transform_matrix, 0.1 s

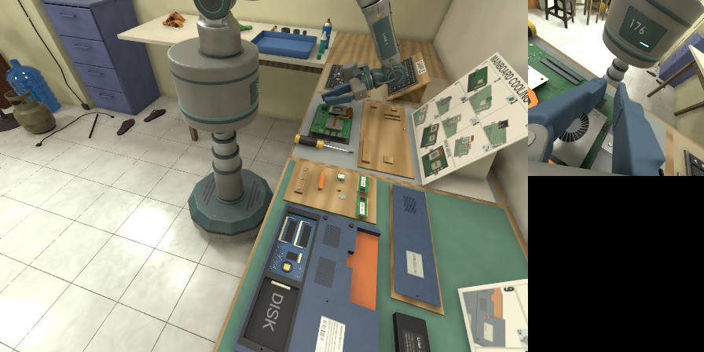R 448 -3 880, -89 -9 -45, -17 98 14, 16. Base. Camera 353 -940 1360, -11 69 -72, 99 17 2
matrix: -0.424 -0.166 -0.890 0.448 -0.196 0.977 -0.088 -0.003 0.884 0.137 -0.447 0.880; gripper: 0.016
base: 0.000 0.000 0.000

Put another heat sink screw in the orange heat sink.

matrix: -0.431 -0.131 -0.893 0.448 -0.186 0.981 -0.054 0.053 0.883 0.143 -0.447 0.876; gripper: 0.017
